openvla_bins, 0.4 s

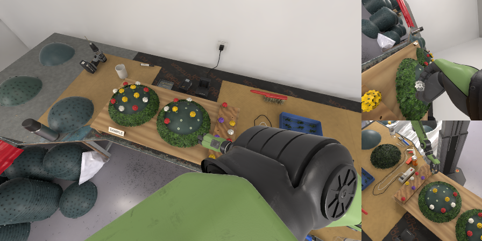R 132 103 768, -4 -8 100, -95 -31 -6, 24, tips 15 28 124, 24 67 125, 7 66 126, -10 40 64. Head -33 60. Camera 940, 0 -50 -87

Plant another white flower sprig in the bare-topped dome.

59 105 130 161 144 139 59 128 128 128 128 128 128 128 128 128 128 128 128 128 128
